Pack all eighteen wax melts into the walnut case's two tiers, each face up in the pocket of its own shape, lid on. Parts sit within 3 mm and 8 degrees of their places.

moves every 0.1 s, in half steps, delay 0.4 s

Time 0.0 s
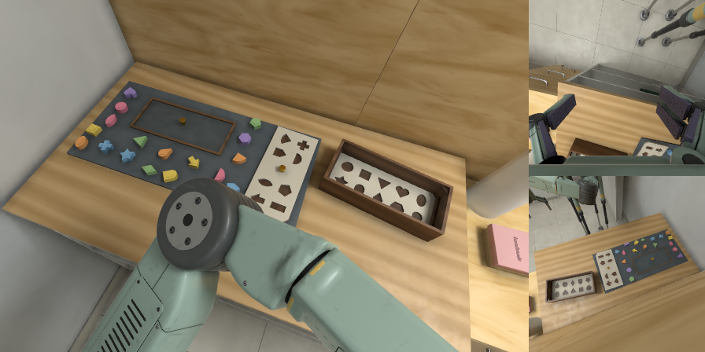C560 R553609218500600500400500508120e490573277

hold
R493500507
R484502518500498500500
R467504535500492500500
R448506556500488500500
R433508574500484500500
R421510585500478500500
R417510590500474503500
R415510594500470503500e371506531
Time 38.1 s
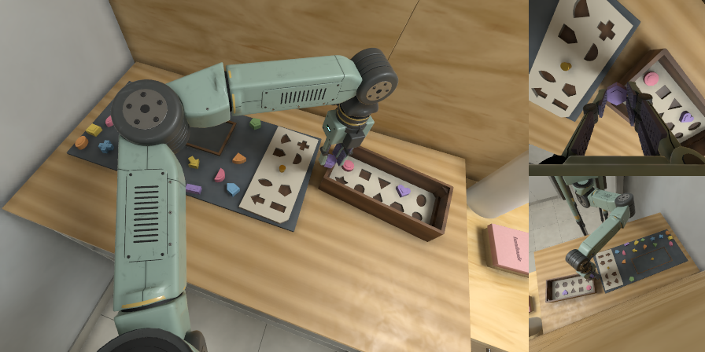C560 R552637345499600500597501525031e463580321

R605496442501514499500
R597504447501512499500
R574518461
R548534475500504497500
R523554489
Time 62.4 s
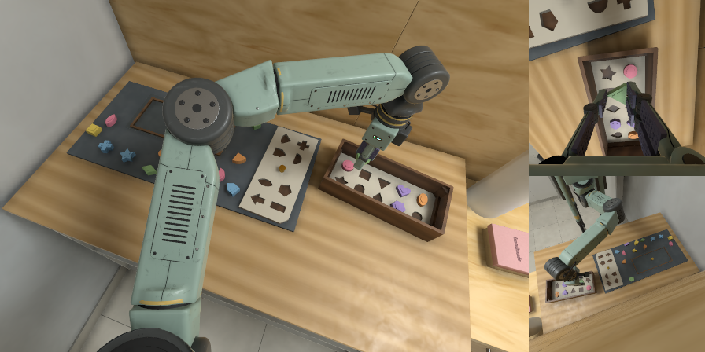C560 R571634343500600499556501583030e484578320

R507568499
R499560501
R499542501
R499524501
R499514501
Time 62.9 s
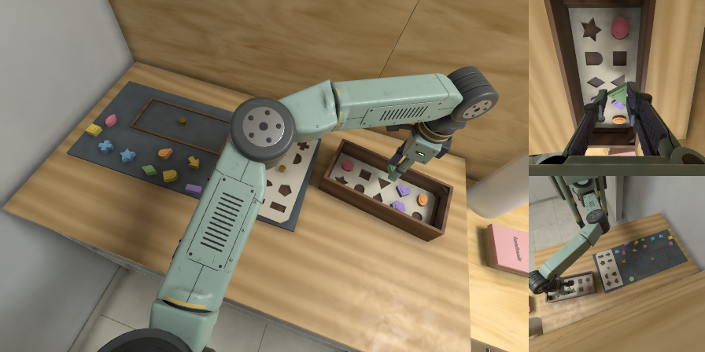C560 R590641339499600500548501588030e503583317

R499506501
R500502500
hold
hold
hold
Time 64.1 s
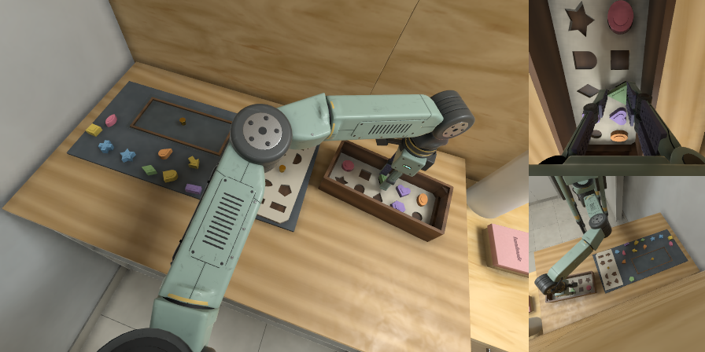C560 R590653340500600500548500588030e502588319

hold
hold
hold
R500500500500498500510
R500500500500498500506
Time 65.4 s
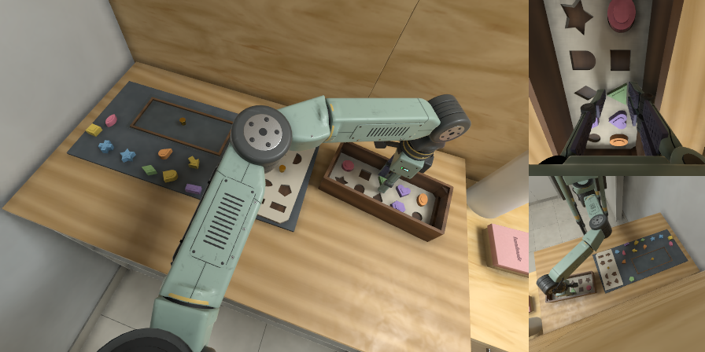C560 R590655340500600500548500588037e502589319

R470432501500502500500
R438456505500504500493e436476512
R404476507500504500500
R384492507500504500500
R374502508499506501500
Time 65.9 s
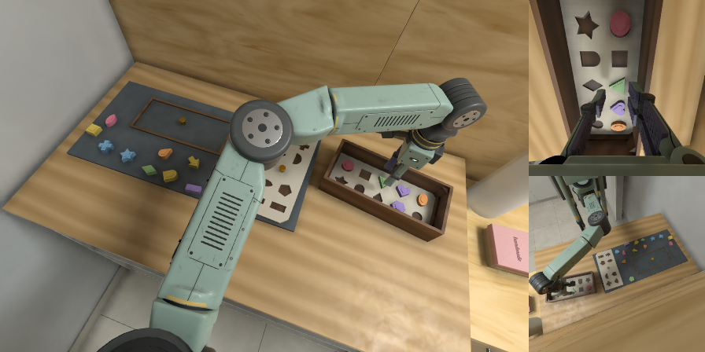C560 R590643340500600500548500588037e502584318

R371508508499506501500
R373510507499506501500e378502496
R373510507499508501500e383530497
R371510508499508501500e381536490
R371510508499510501500e384524476
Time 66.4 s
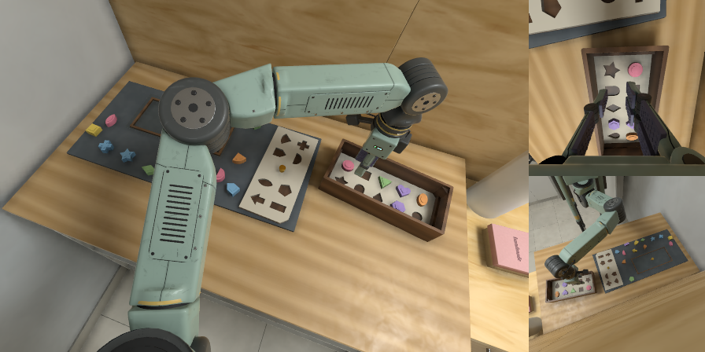C560 R564637341501600501551499586030e476577321

R371508508499510501500e389514463
R374508508499508501500e393514456
R373510507499510501500
R373510507499510501500
R371510508499510501500
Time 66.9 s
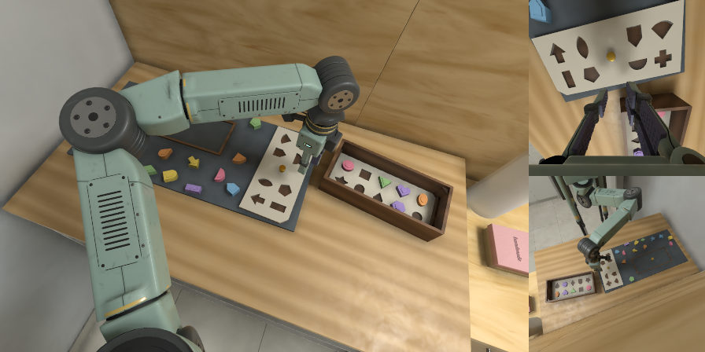C560 R530639342501600501557499582030e443582317

R371508508499508501500e416504428
R371508508499508501500
R373508507499508501500
R374510508499508501500
R374508508500508503500
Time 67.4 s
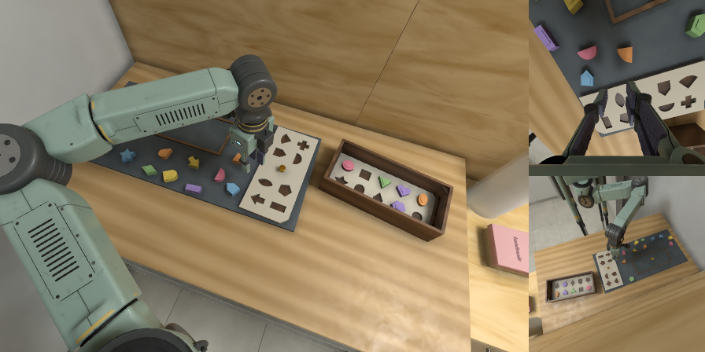C560 R496641343501600501564499576030e416586302

R374508508501506501500
R375510507501506501500
R390514507
R407516505499504501500
R431518503
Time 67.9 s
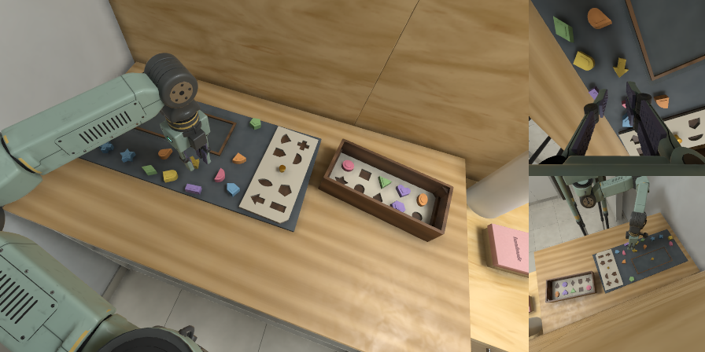C560 R461644345501600500570500571030e398589281

R456516504
R480514503
R492512500e497510497
Re497510497
hold
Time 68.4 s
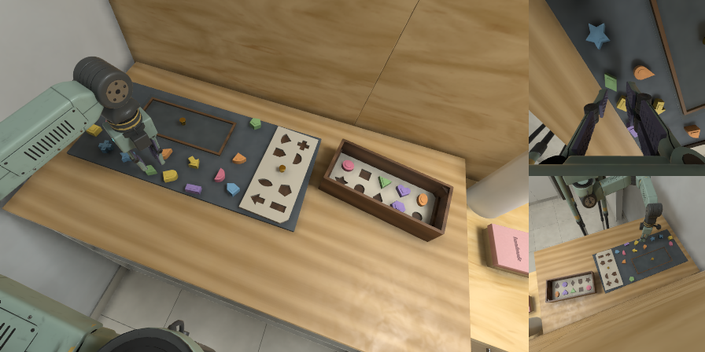C560 R434647346501600500573500568030e390594267

R500500500
hold
hold
R500508503
R500514503500498500500
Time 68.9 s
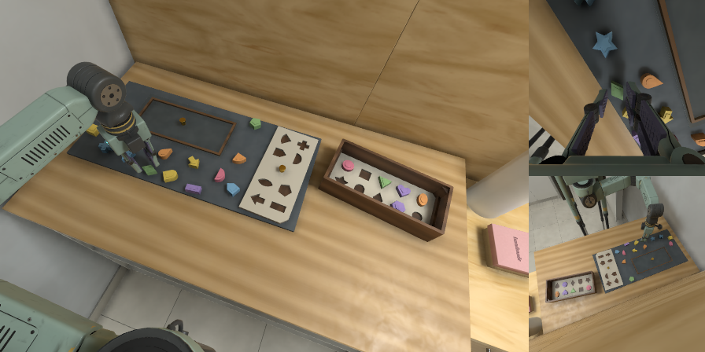C560 R431650346500600500573500568030e389596266

R500518503
R500518500
R500516500
R500512500
hold
hold
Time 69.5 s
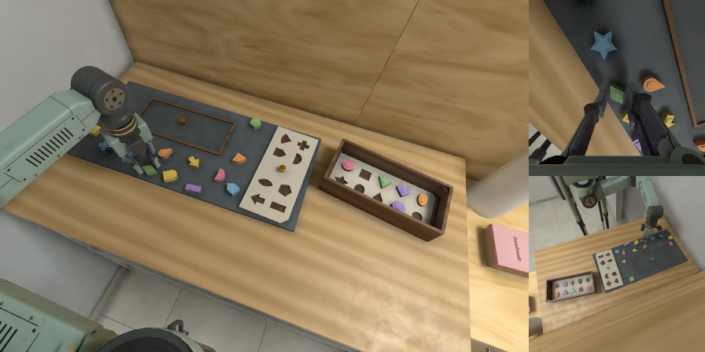C560 R431653346500600500572500569030e389597266

R500500500500500500470
hold
R500502500
hold
hold
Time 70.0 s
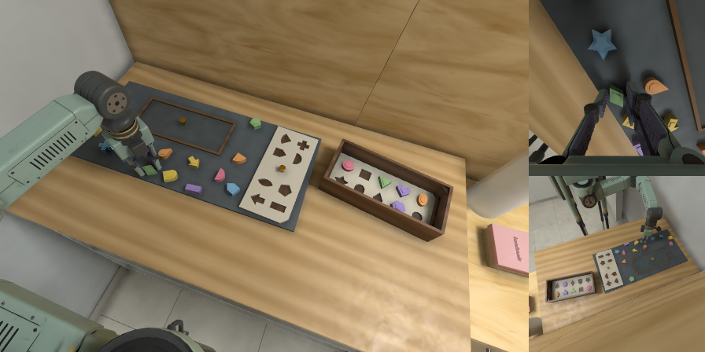C560 R431655346500600500572500569030e389598266

hold
hold
hold
R500486500
R501470499
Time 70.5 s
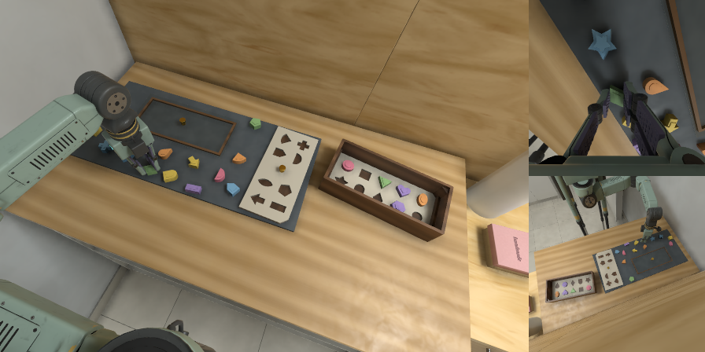C560 R431655346500600500572500569021e389598266

R514450497500504500500
R534442495500508500500
R568452492500514500500
R601468488500522500500
R618482486500530500500
R623488483500536500500
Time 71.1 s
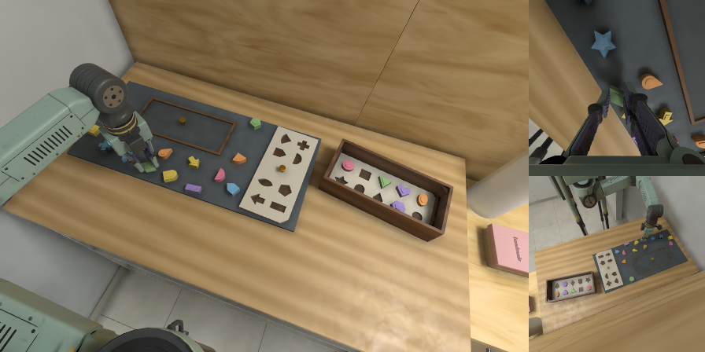C560 R432649346500600500573500568021e390595267

R623490483499538499500e542496568
R626492483499542499500e546502573
R626494483499546499500
R626494483500548500500
R626492483501550499500
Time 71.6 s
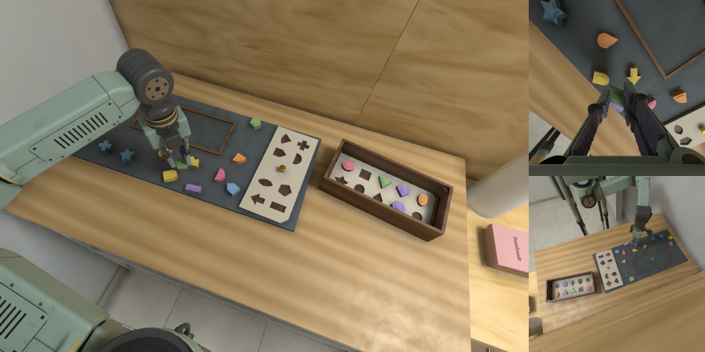C560 R458640343499600500587500550021e396589278

R626492483500552497500
R625494484500552497500
R622494484500552500500
R625492484500554500500
R625492484500552497500
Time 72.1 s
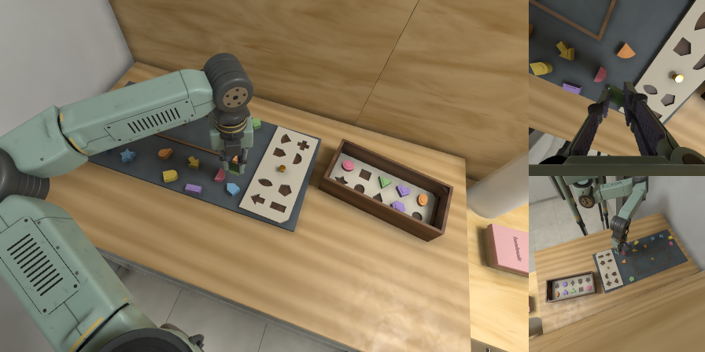C560 R492638339499600500600501509021e412587299

R622494484500550497500e604508544
R625494482501550499500e613508538
R625494482501546499500
R625492484501544499500
R623494486501540499500
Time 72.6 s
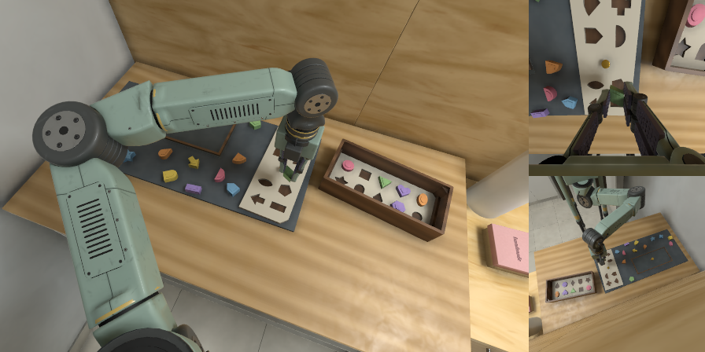C560 R526636336499600499592500461021e439586316

R622496484501536499500
R615500486500528497500
R603506488500522497500
R581520491503516497500
R554536495503510497500
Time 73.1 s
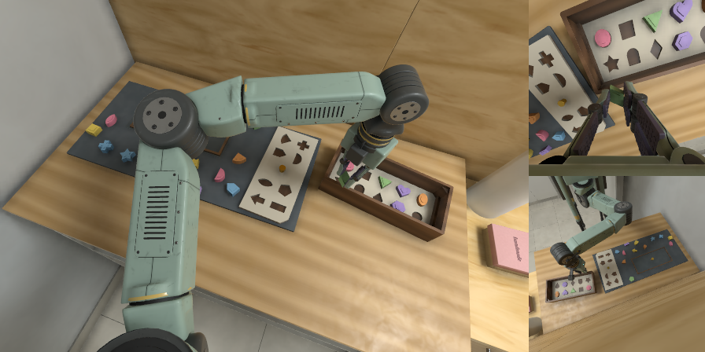C560 R560635332499600499567500425021e471587324

R524554499
R504568501
R499560501500500500500
R499540501
R500522500
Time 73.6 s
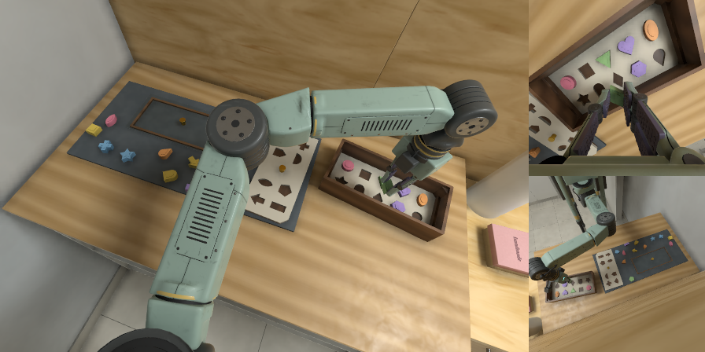C560 R584638329500600500551500414021e495589321

R499514501
hold
hold
hold
hold
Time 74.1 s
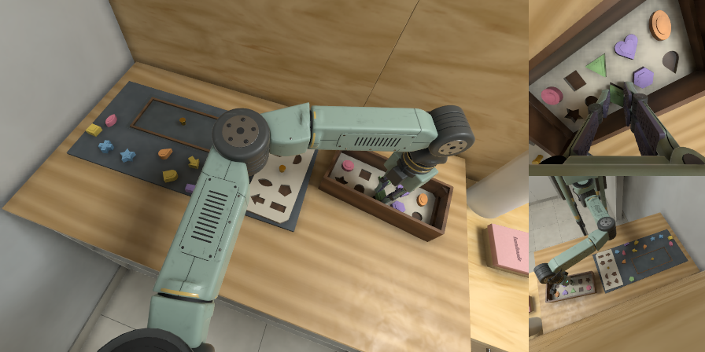C560 R585651329500600500550500414021e495595323

hold
R500502500
R500504500500502500500
R500508500
R500510500
R500512500
R500510500
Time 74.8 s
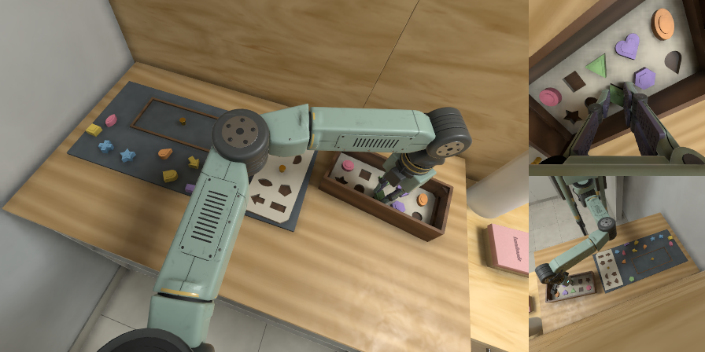C560 R585652329500600500550500414021e495596323

R500506500
hold
hold
R500500500500500500510
R500500500500500500506
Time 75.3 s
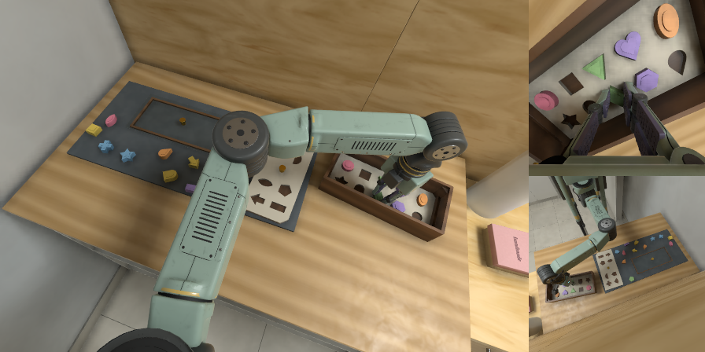C560 R585655329500600500550500413021e495597323

hold
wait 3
R500486500
R500468500
R500442500
R496426501
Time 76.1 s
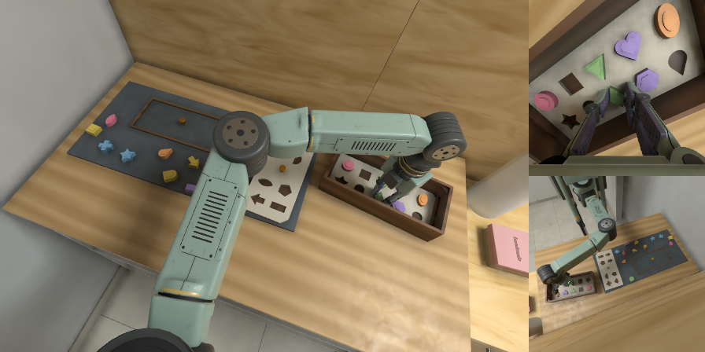C560 R585655329500600500550500413027e495597323

R475430503
R448452506500502500506e452484508
R415474510
R394492511500504500500
R380502514499504501500
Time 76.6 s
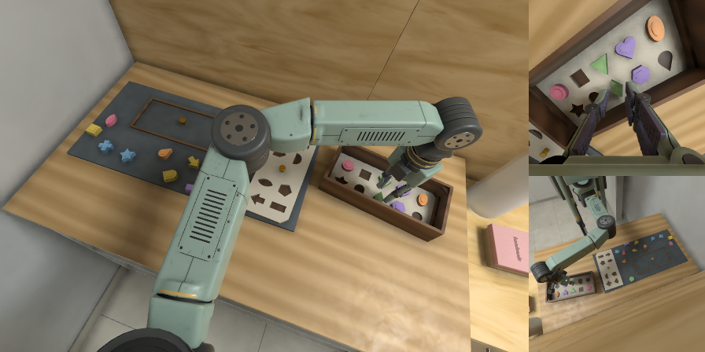C560 R585644329500600500549500413027e495592322

R374506514499506501500
R374510514499506501500
R378510513499506501500
R375510513499508501500
R375510513499508501500
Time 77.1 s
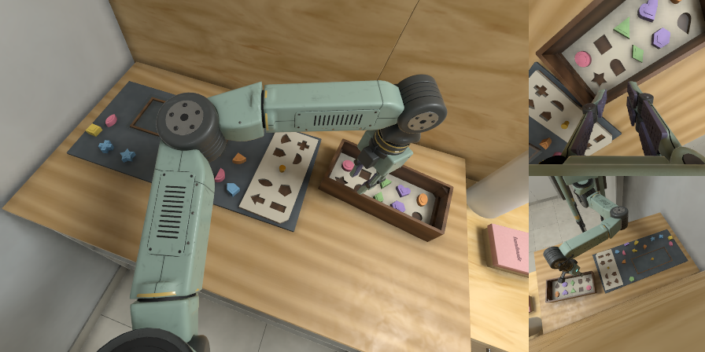C560 R562637331501600501547500412033e472589324

R374512514499508501500e390526462
R377510514499508501500e395506449
R377510514499506501500e396488437
R374510514499506501500e403496432
R375510516499508501500
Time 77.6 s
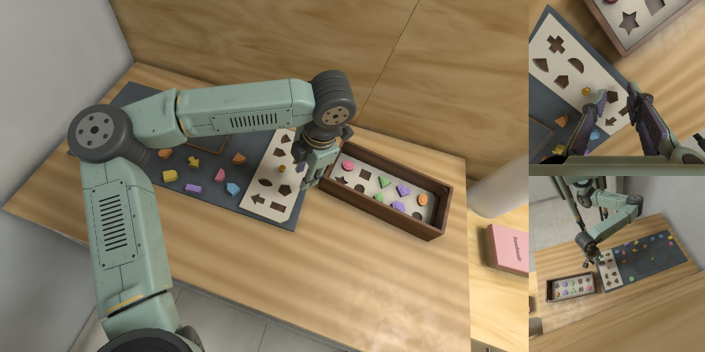C560 R528639334501600501541500409033e440592318

R377510514499508501500
R380508514500506503500
R380508514500506503500e436498423
R381512513500506500500e443490419
R381512513500504500500e451500424
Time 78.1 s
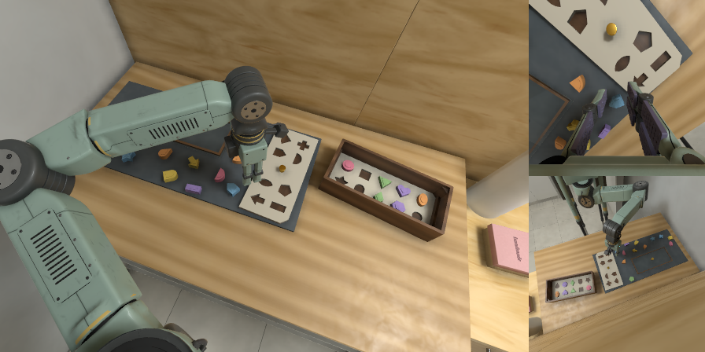C560 R494642337501600500535500406033e412594301

R394514511500504503500
R409518510
R438518508
R460516505500500500500
R480512503
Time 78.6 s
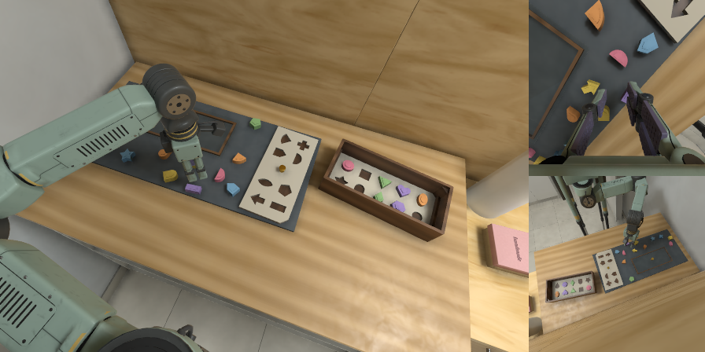C560 R462645340501600500530500405033e395596279

R492510500
R497506500
hold
hold
hold
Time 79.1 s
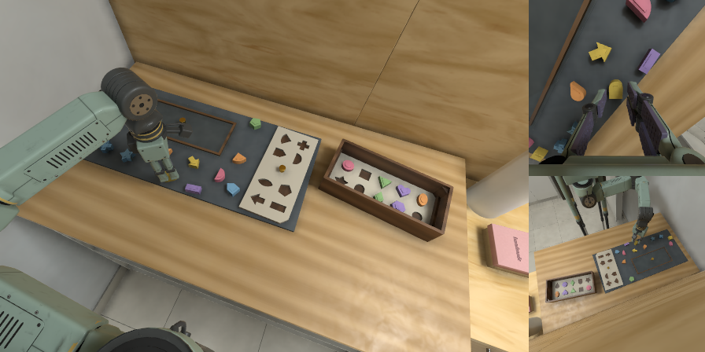C560 R446649341501600500528500404033e391600271

hold
R501508501500502500500
R503514503
R501518501
R500518500
R500516500
R500510500
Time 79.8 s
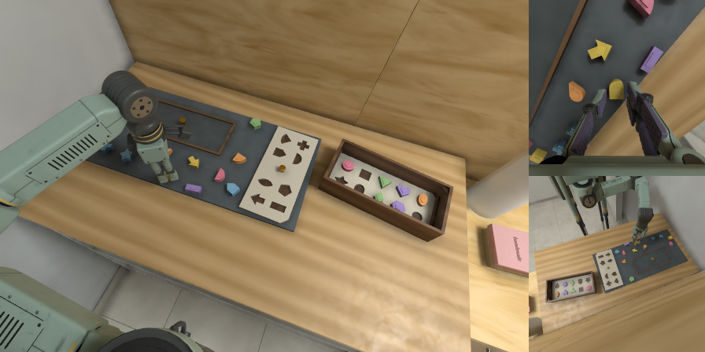C560 R446651342500600500528500404033e390600271

hold
hold
R500500500500500500467
R500502500
hold
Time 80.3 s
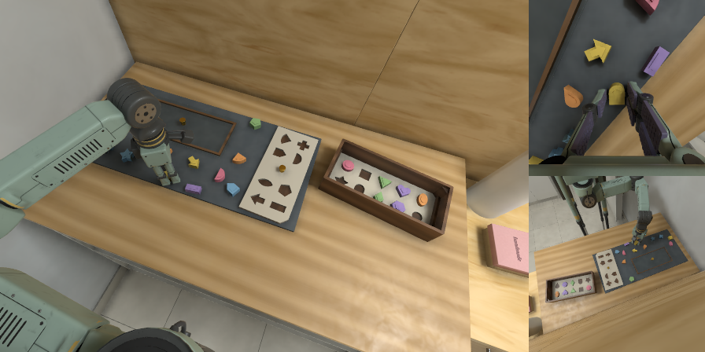C560 R446655342500600500528500404033e390602271

hold
hold
hold
hold
hold
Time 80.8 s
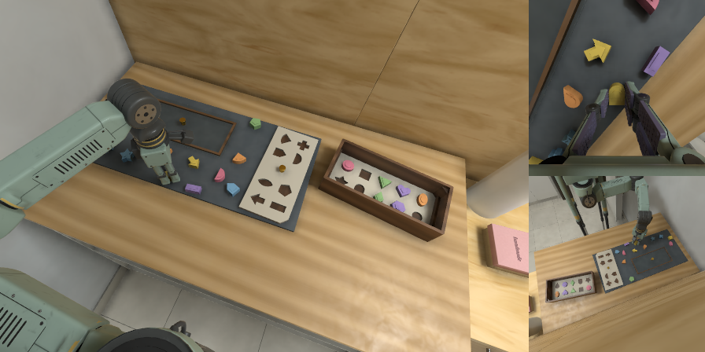C560 R446655342500600500528500404026e390602271

R500486500
R503470500
R513452499500498500500
R533444496500496500500
R568454495500492500500
R598468494500488500500
